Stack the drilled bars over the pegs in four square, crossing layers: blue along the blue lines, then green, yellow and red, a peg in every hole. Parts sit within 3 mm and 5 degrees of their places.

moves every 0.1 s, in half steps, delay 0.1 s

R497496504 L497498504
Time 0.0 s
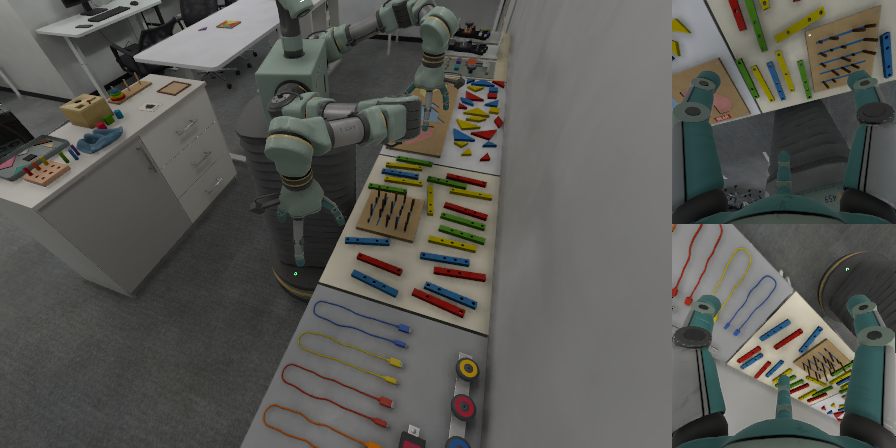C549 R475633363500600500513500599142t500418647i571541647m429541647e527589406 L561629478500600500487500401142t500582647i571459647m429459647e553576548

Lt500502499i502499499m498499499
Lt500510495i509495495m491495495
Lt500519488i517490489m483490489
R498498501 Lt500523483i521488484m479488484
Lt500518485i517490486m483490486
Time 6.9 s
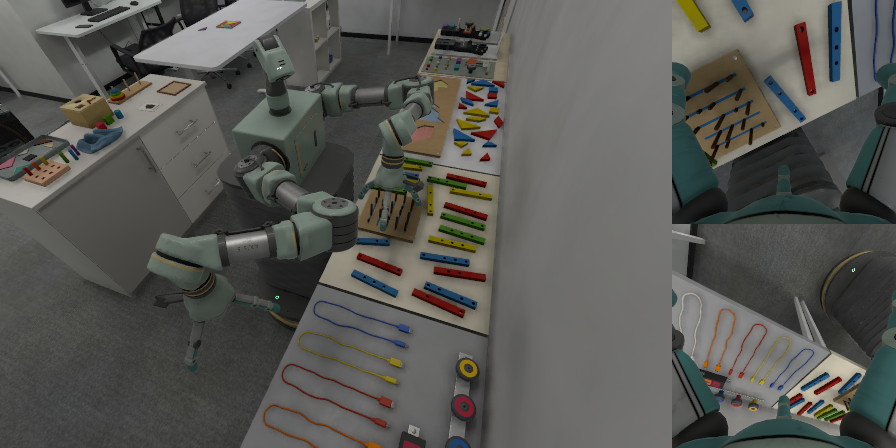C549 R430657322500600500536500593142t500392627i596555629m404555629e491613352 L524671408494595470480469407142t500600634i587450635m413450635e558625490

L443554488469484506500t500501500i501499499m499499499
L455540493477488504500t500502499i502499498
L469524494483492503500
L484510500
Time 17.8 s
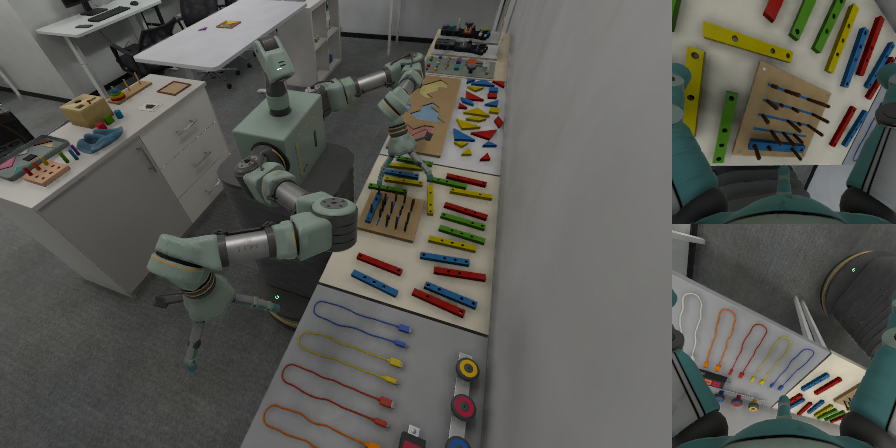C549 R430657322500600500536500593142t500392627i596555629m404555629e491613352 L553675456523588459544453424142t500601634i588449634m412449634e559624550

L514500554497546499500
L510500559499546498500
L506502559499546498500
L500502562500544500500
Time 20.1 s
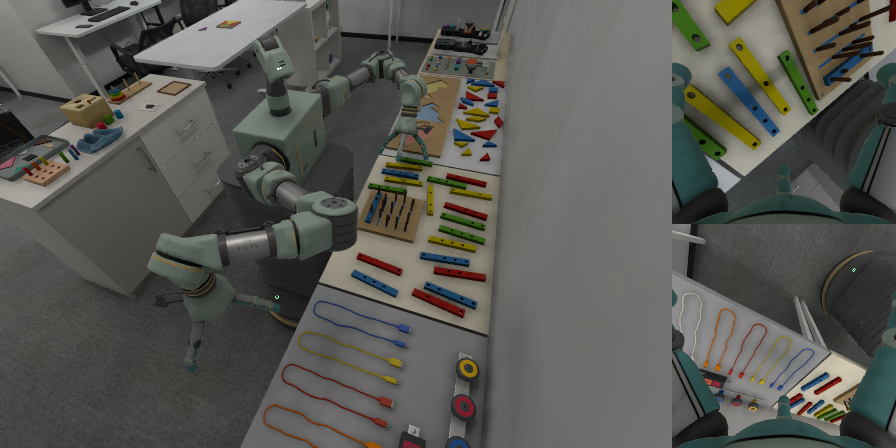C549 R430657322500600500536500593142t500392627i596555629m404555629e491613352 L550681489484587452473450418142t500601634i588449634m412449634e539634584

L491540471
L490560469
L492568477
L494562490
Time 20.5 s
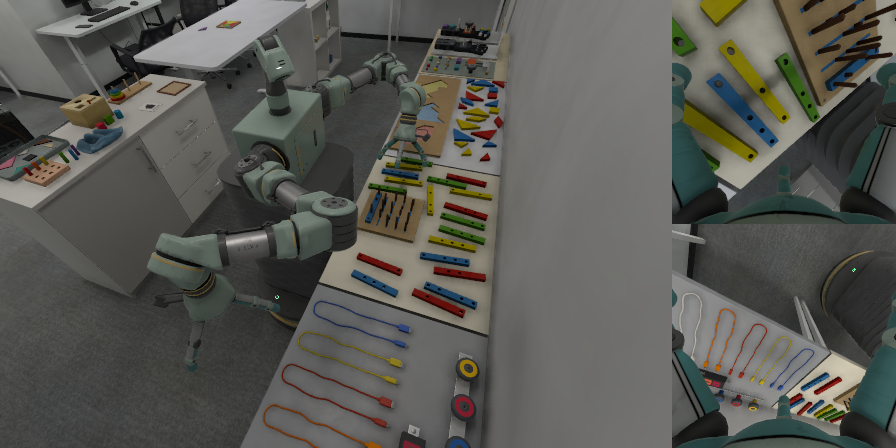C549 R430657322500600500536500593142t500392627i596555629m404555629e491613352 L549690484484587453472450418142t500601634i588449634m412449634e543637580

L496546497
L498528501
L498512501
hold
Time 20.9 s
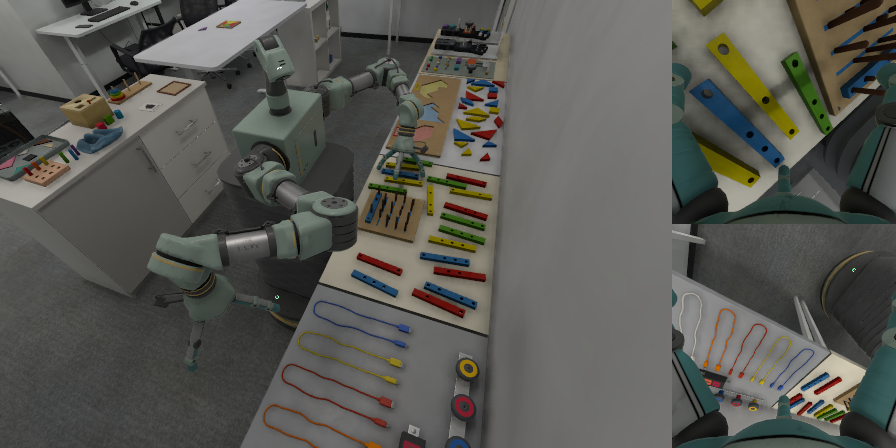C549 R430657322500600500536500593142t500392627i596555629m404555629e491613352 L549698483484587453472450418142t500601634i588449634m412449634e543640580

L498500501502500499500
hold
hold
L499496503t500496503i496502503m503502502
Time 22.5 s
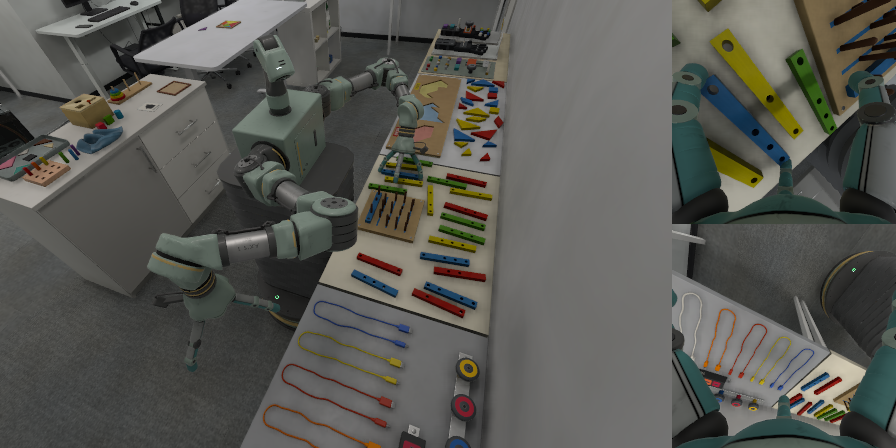C549 R430657322500600500536500593142t500392627i596555629m404555629e491613352 L549699484484587453472451418142t500581646i581458641m419458641e543640580

L498488501
L498474501
L499446498
L497420495500496500500
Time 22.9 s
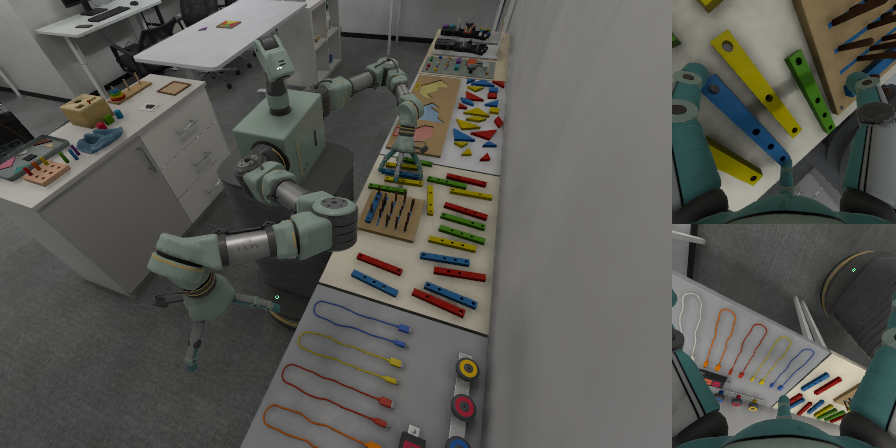C549 R430657322500600500536500593142t500392627i596555629m404555629e491613352 L549696484484587453472451418142t500580646i581458641m420459641e543638580

L497404483500488500500e508458491
L496406468500476500500e516456480
L496422456500466500500e523456467
L494444448500460500500e528466459
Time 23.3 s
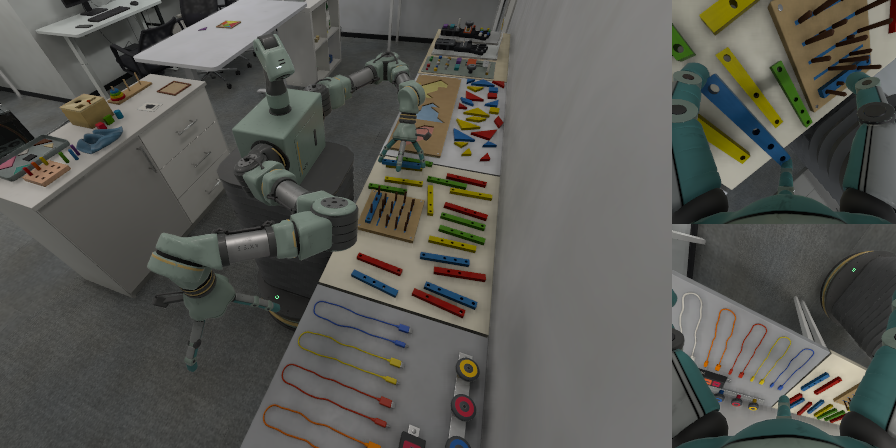C549 R430657322500600500536500593142t500392627i596555629m404555629e491613352 L549680480489587452480451415142t500580646i581458641m420459641e545631577

L495464446500458500500e532478455
L495478446500458500500e534480446
L496488447500458500500e535484444
L495494450500456500500
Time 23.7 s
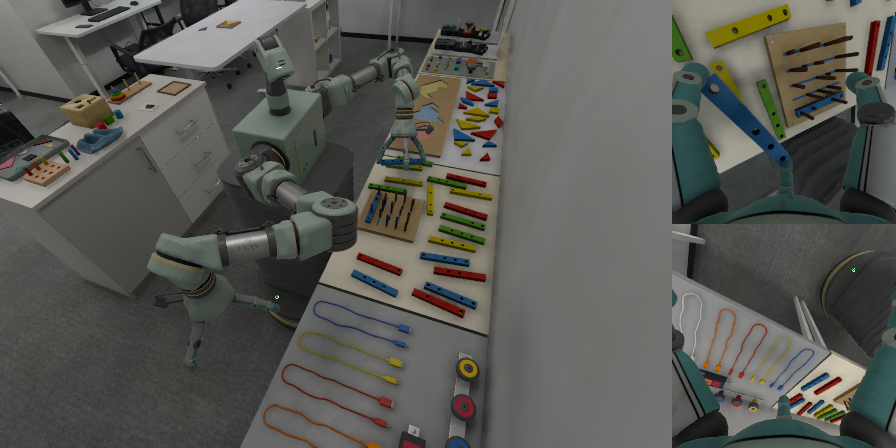C549 R430657322500600500536500593142t500392627i596555629m404555629e491613352 L549674470502587451503451413142t500580646i581458641m420459641e551626568

L495498450500456500500
L495498450500456500500
L496498452500456500500
L494498453500456500500
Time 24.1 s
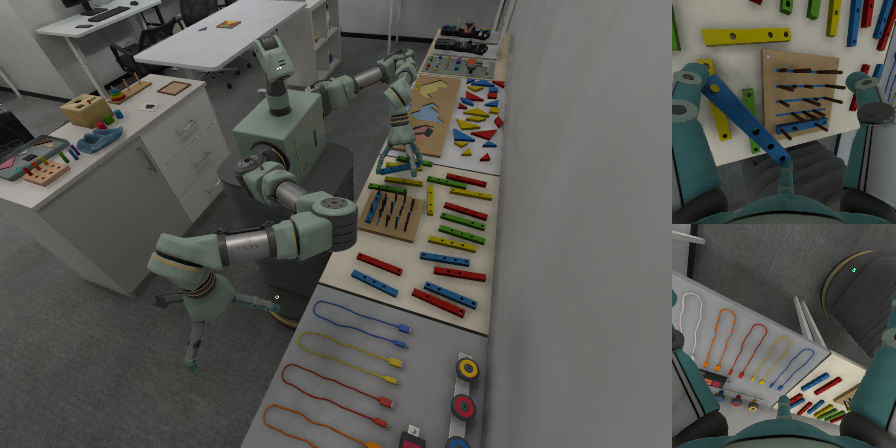C549 R430657322500600500536500593142t500392627i596555629m404555629e491613352 L549674461515587454527452417142t500580646i581458641m420459641e557623554

L492498454500458500500
L493498456500458500500
L493498456501458502500
L494500457501456502500
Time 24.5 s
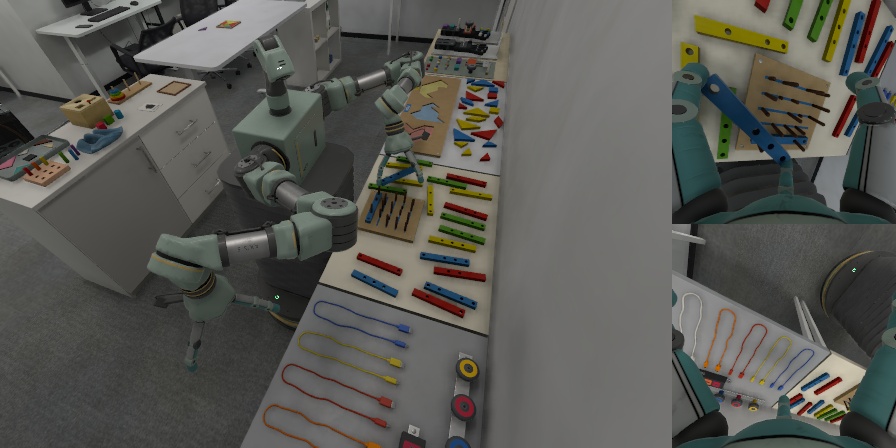C549 R430657322500600500536500593142t500392627i596555629m404555629e491613352 L548674452527588460548452427142t500580646i581458641m420459641e561620538

L493500458500456500500
L493502458500456500500
L491502459500458500500
L489504460501458502500
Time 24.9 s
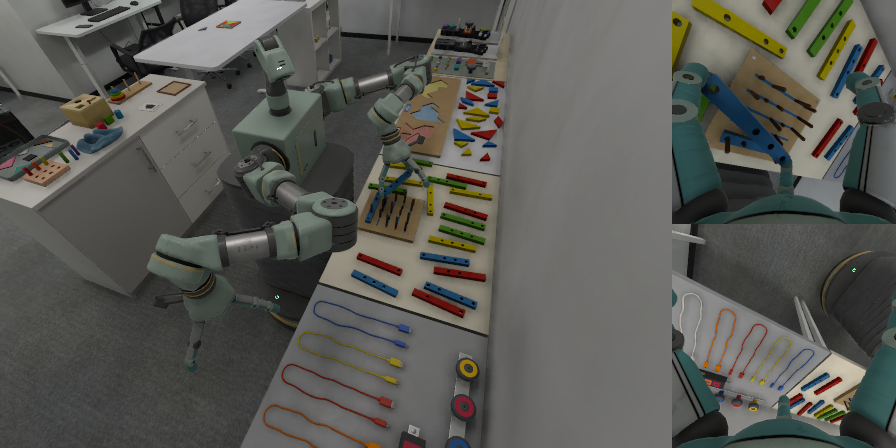C549 R430657322500600500536500593142t500392627i596555629m404555629e491613352 L547674444536588469567453443142t500580646i581458641m420459641e562617520

L489504465500460500500
L491506468500464500500
L492506474500470500500
L494506481500478500500
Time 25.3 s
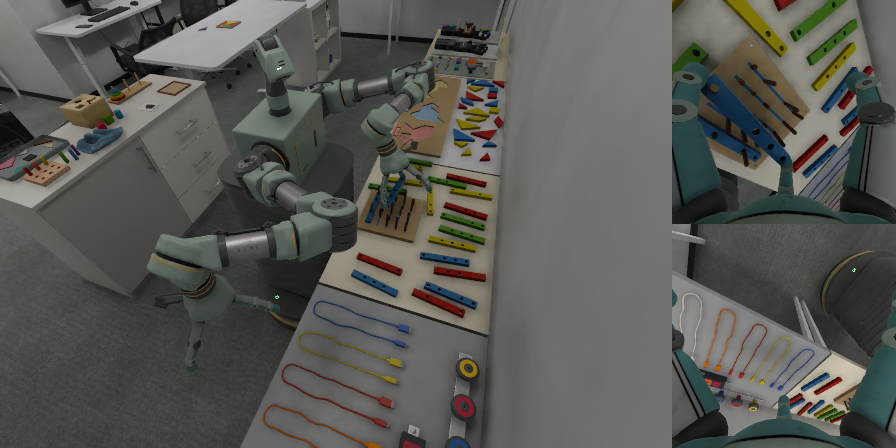C549 R430657322500600500536500593142t500392627i596555629m404555629e491613352 L546676437542588480580453463142t500580646i581458641m420459641e560615506

L495504491500488500500
hold
hold
L499498503500500500500
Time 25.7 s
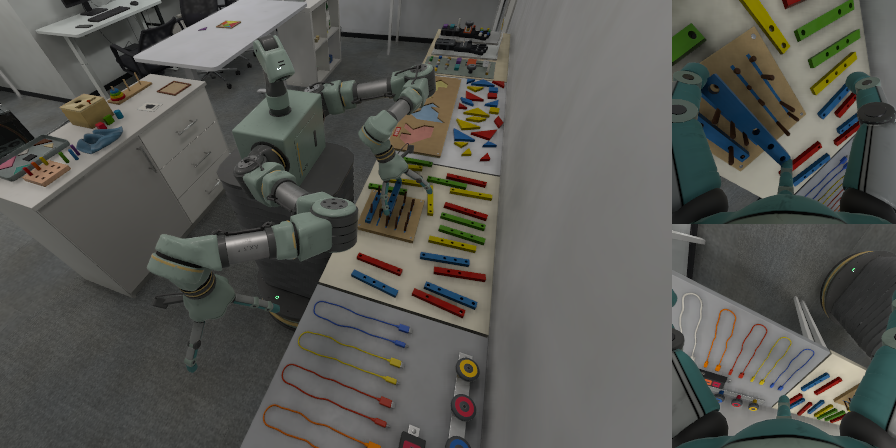C549 R430657322500600500536500593142t500392627i596555629m404555629e491613352 L546677435543588483582453467142t500580646i581458641m420459641e560615503

hold
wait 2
L499500503
L497508504501498502500
L496520505
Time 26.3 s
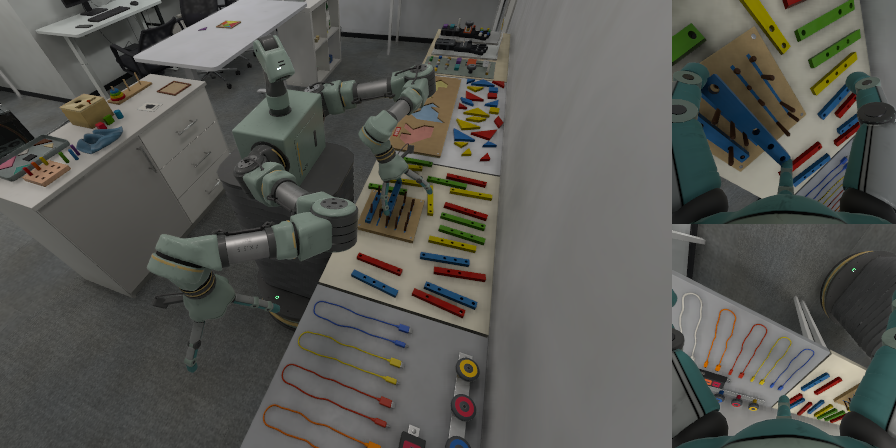C549 R430657322500600500536500593142t500392627i596555629m404555629e491613352 L546677435543589483582453467142t500580646i581458641m420459641e560616503

L495524503499498503500
L497524502
L497528502
L499536503
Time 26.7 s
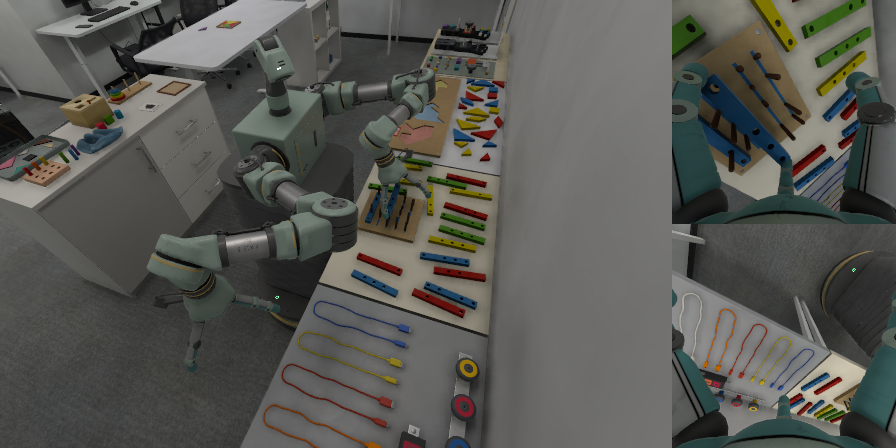C549 R430657322500600500536500593142t500392627i596555629m404555629e491613352 L545682435542589483583454468142t500580646i581458641m420459641e561620502

L497548504
L499554503
L499550503
L498540501
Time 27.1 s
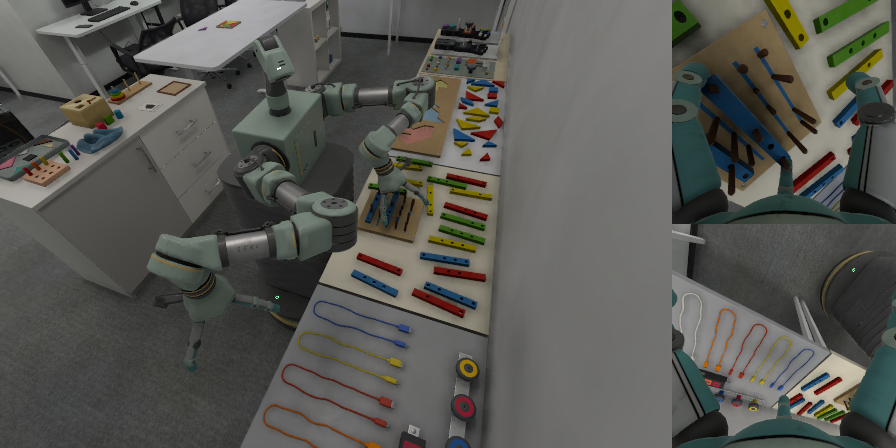C549 R430657322500600500536500593142t500392627i596555629m404555629e491613352 L545692436542589483583454468142t500580646i581458641m420459641e562626501

L499522503
hold
hold
hold
L499498503
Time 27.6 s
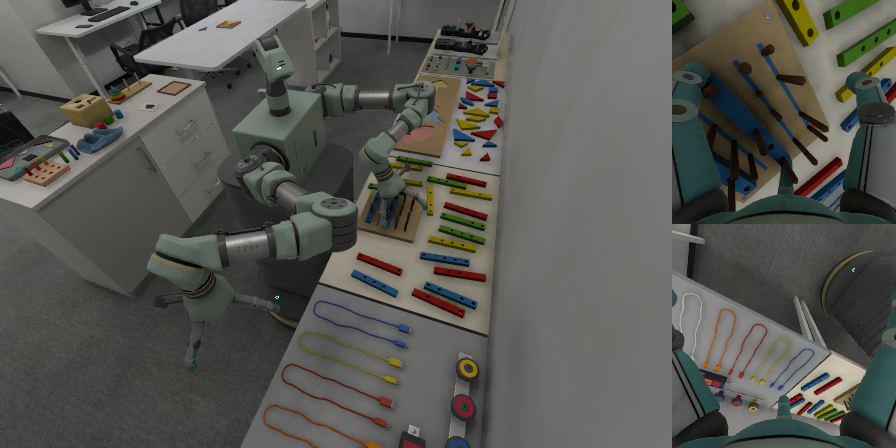C549 R430657322500600500536500593142t500392627i596555629m404555629e491613352 L545695436542589483583455468142t500580646i581459641m420459641e562629500

hold
hold
L497498504
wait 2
L499498503500500500500
hold
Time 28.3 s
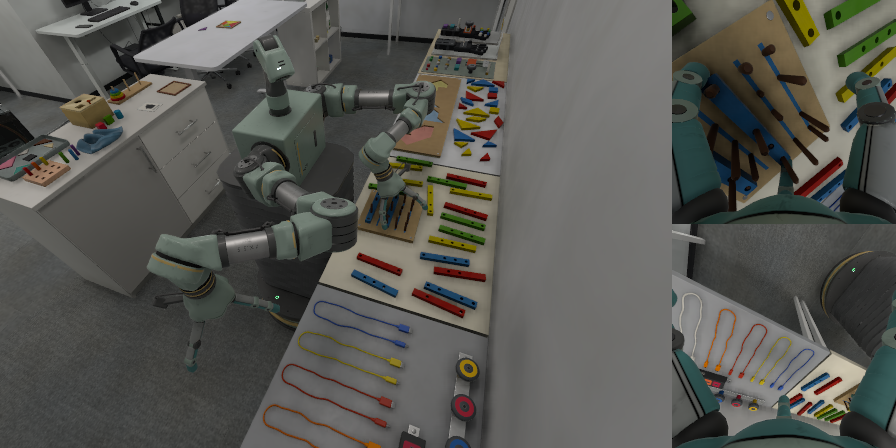C549 R430657322500600500536500593142t500392627i596555629m404555629e491613352 L545695436542589483583455468142t500580646i581459641m420459641e562629500

hold
L499498503
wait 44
L501498502i487504506m513504506
Lt500506497i493501503m507501503
L503498501t500515491i502495497m498495497
Lt500519488i507492493m493492493
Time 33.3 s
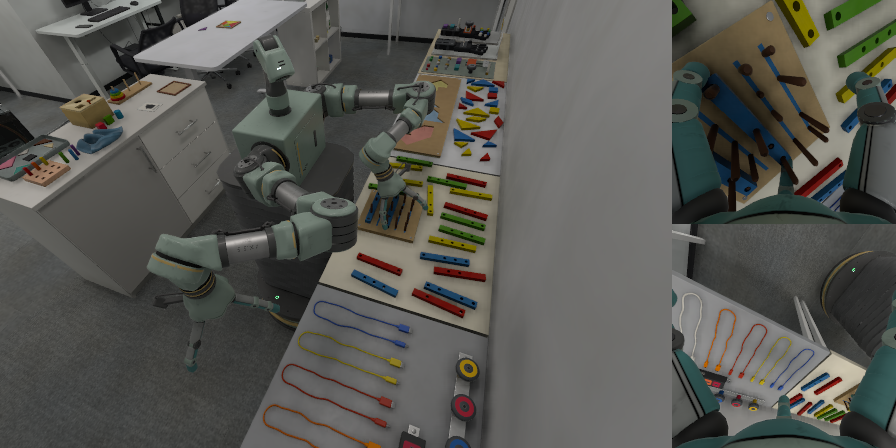C549 R430657322500600500536500593142t500392627i596555629m404555629e491613352 L545695436542589484583455468142t500584645i581459641m419459641e562629501

Li507492493m493492493
L501494502i505493494m494493494
L501482502i502497498m498497498
L501464502t500501500i500499500
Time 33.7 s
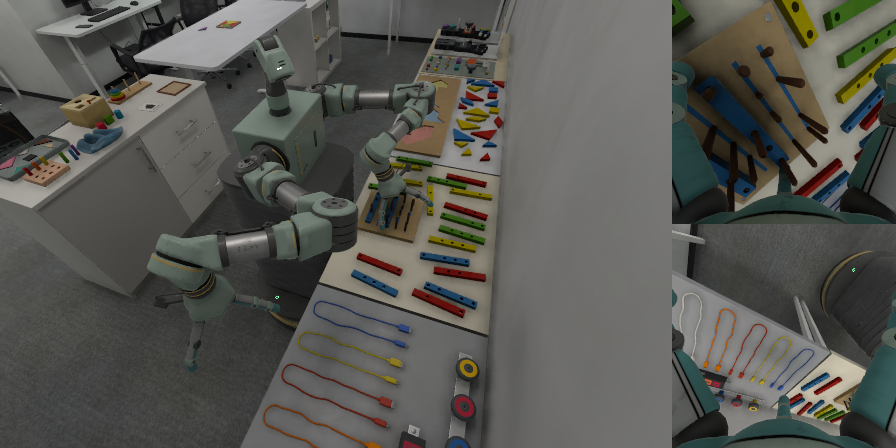C549 R430657322500600500536500593142t500392627i596555629m404555629e491613352 L546695436542589484583455468142t500600634i587450634m412450634e562628501

L498438501
L498420501
L503420496500504500500
L508434489500512500500
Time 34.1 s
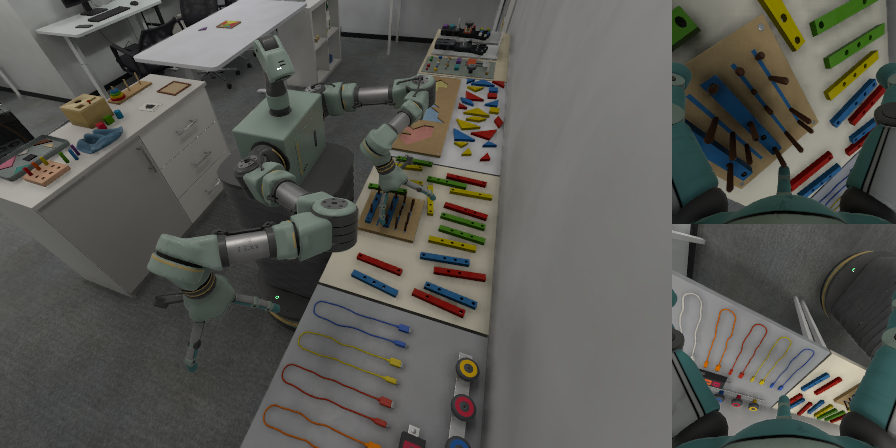C549 R430657322500600500536500593142t500392627i596555629m404555629e491613352 L546682435542589483583454468142t500601634i588450634m412450634e561620502

L518454474501522502500
L526470460501532502500
L532482450502538503500
L533490445501542502500
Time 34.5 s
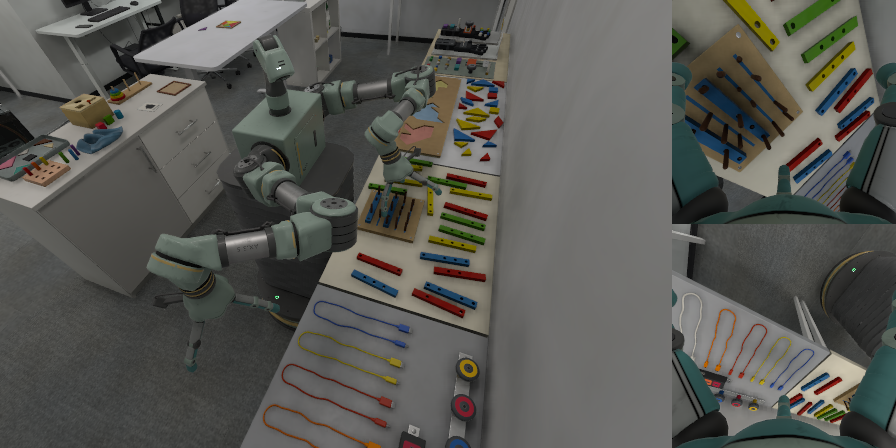C549 R430657322500600500536500593142t500392627i596555629m404555629e491613352 L550676430539590478578456455142t500601634i588450634m412450634e561617504

L532494443501544502500
L530496444501544502500
L530496447501544502500
L530498447501544502500
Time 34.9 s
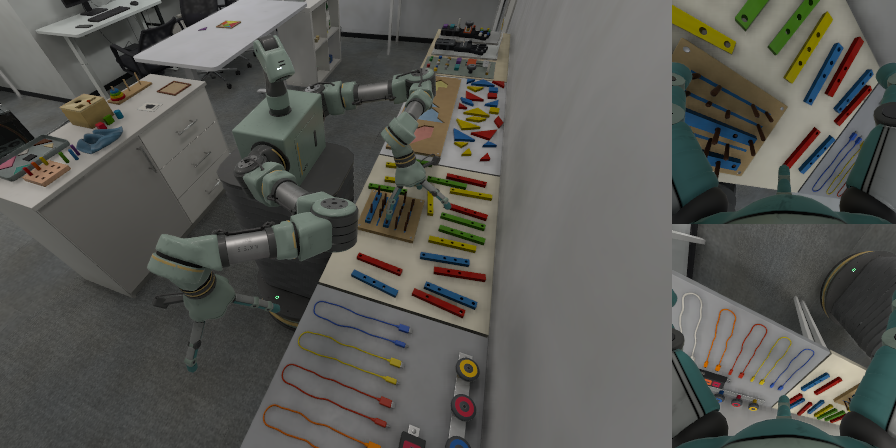C549 R430657322500600500536500593142t500392627i596555629m404555629e491613352 L555675418529591470563458435142t500601634i588450634m412450634e561620502

L528500448501544502500
L526500449501544502500
L524498450501542502500
L525500451503542501500
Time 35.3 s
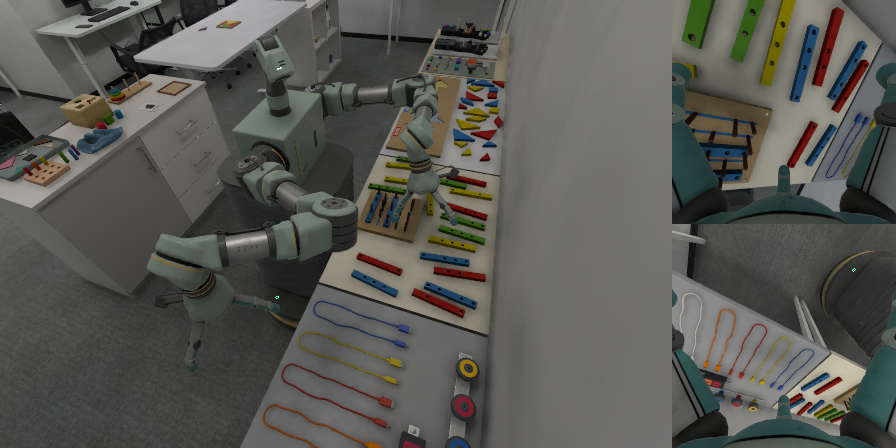C549 R430657322500600500536500593142t500392627i596555629m404555629e491613352 L560676408519592464543460419142t500601634i588450634m412450634e560623498

L525502451503544501500
L525502451502544499500
L525504454502544499500
L523506455502544499500
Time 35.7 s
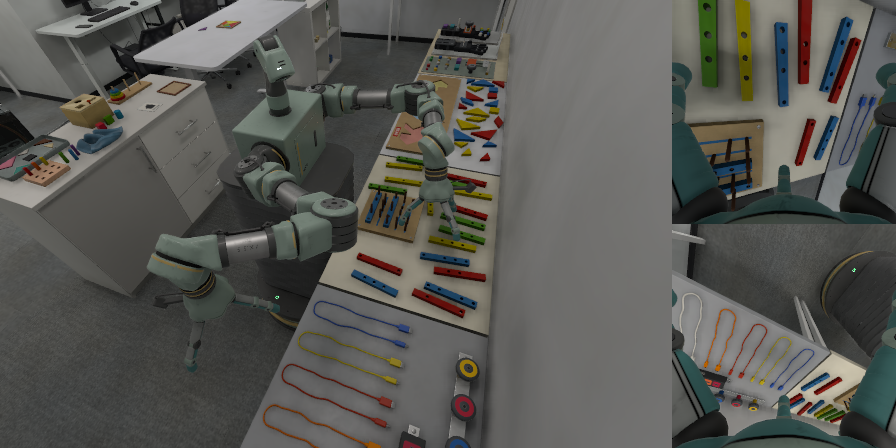C549 R430657322500600500536500593142t500392627i596555629m404555629e491613352 L565676398508592463520462410142t500601634i588450634m412450634e558625490

L524510457502544499500
L522514458502544499500
L521518460502540499500
L518520467502536499500
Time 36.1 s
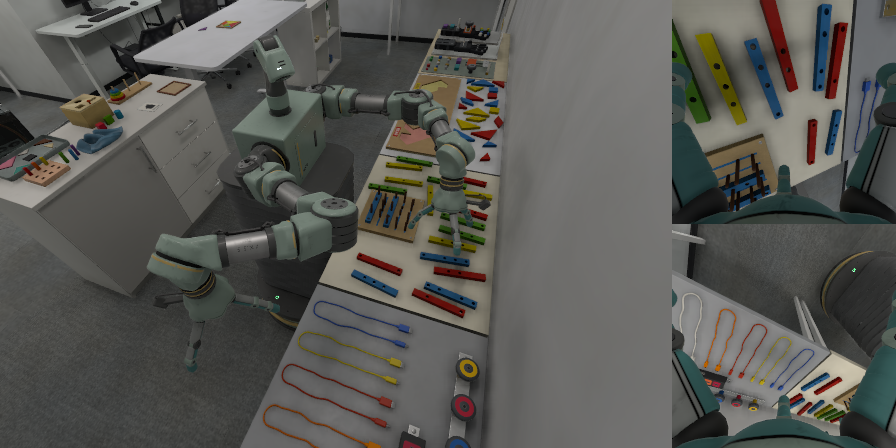C549 R430657322500600500536500593142t500392627i596555629m404555629e491613352 L569679390497593463494463407142t500601634i588450634m412450634e554628479

L514518476502526499500
L508516486500518500500
L502510495499510498500
hold
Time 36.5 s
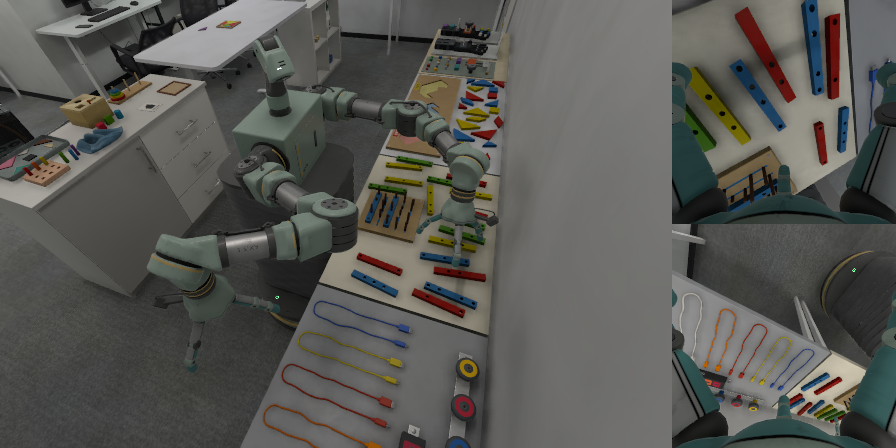C549 R430657322500600500536500593142t500392627i596555629m404555629e491613352 L572683385491593465479464409142t500601634i588450634m412450634e550630471

L497498504
hold
hold
L496504493
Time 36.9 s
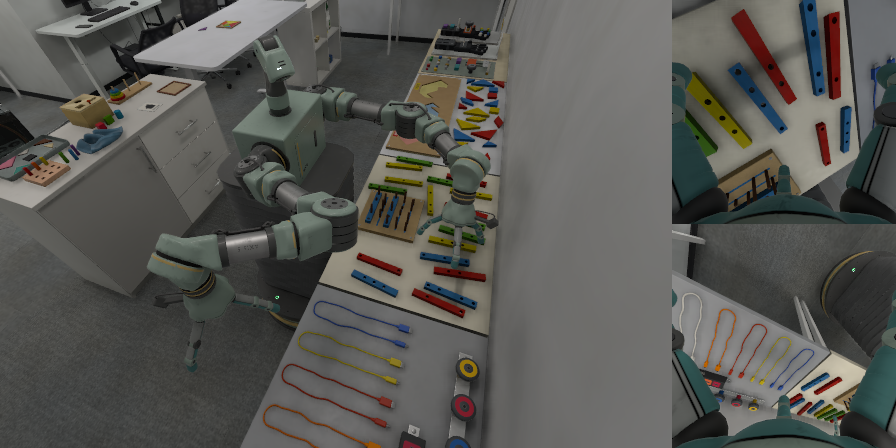C549 R430657322500600500536500593142t500392627i596555629m404555629e491613352 L572683385492593465478464409142t500601634i588450634m412450634e550630471

L492516482
L486540471
L485558469
L488566479
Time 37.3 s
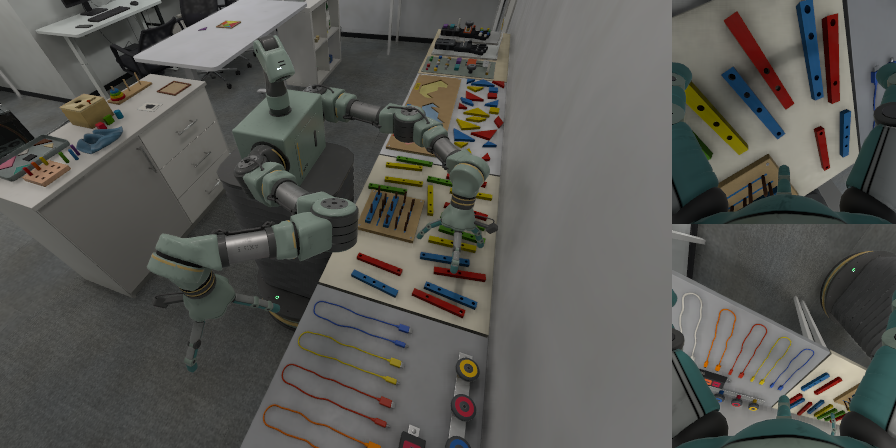C549 R430657322500600500536500593142t500392627i596555629m404555629e491613352 L571690380492593465478464409142t500601634i588450634m412450634e546634465

L494560490500500500500
L497544499
L497528504
L496512505
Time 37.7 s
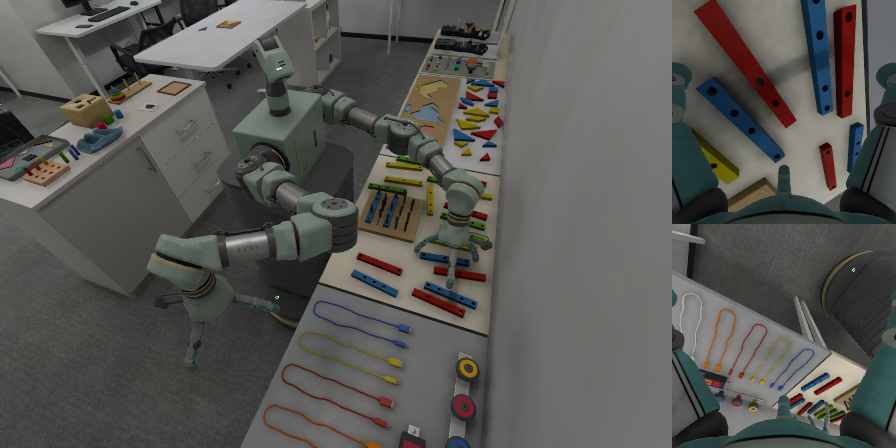C549 R430657322500600500536500593142t500392627i596555629m404555629e491613352 L570699378491593465478464409142t500601634i588450634m412450634e543640462

hold
hold
hold
hold
hold
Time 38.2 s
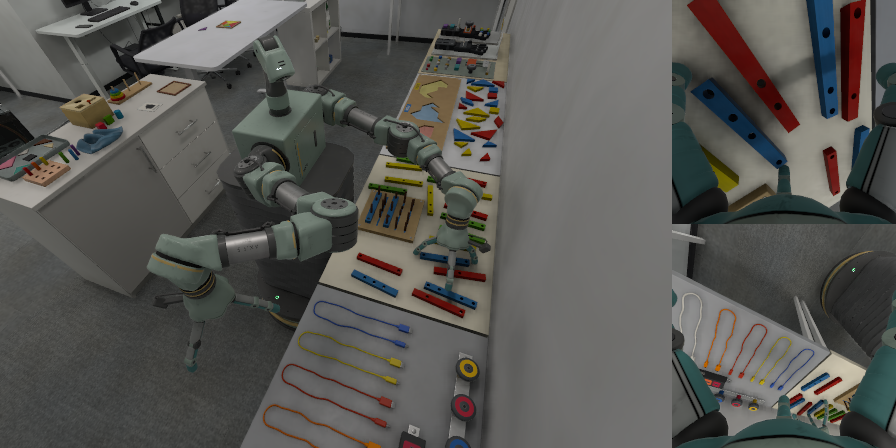C549 R430657322500600500536500593142t500392627i596555629m404555629e491613352 L570700378491593465478464409142t500601634i588450634m412450634e543641462

L497496506
L495494507
hold
hold
hold
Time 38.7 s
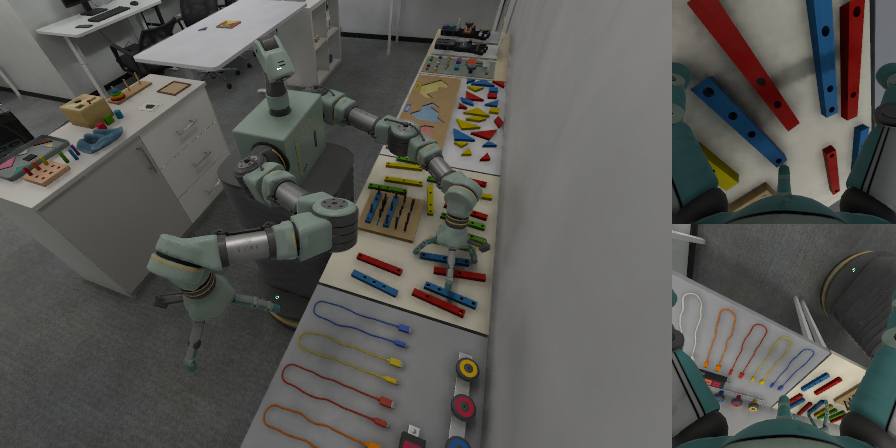C549 R430657322500600500536500593142t500392627i596555629m404555629e491613352 L570700378491593465478464409142t500601634i588450634m412450634e544641463

Lt500495504i497502503m503502503
L497498506t500487509i490506508m510506508
L498498508t500487509m509505507
Lt500488508i489506508m511506508
L498496508t500491505i499500500m501500500
